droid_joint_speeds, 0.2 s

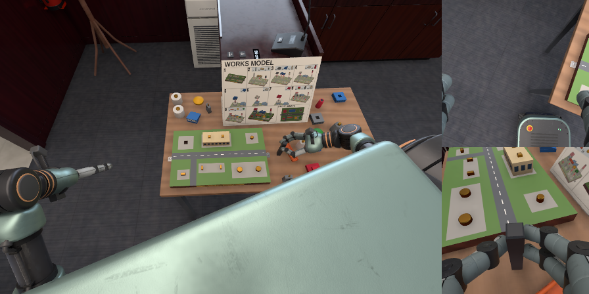R joints -16 45 65 118 -63 -23, 372 -418 92, 45 69 -57, 84 -55 -1, 10, tips 0 -14 144, 12 14 146, -12 14 146. L joints -5 15 139 13 -105 101, 428 263 305, 45 0 -89, 0 -100 0, 126, tips 0 75 145, 12 -74 147, -12 -74 147. Torso joints 888. Base. Camera 111 -26 830, 43 -18 -89, -38 -92 0

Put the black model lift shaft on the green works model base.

[-0.03, 0.02, 0.49, -0.23, 0.13, 0.42, 1.00, 0.000, 0.000, 0.000, 0.000, 0.000, 0.000, 0.000, 0.000, 0.000, 0.01, 0.00, -0.01, 0.01, 0.00, 0.00, 0.00, 0.000, 0.000, 0.000, 0.000, 0.000, 0.000, 0.000, 0.000, 0.000, 0.000, 0.000, 0.000, 0.00]
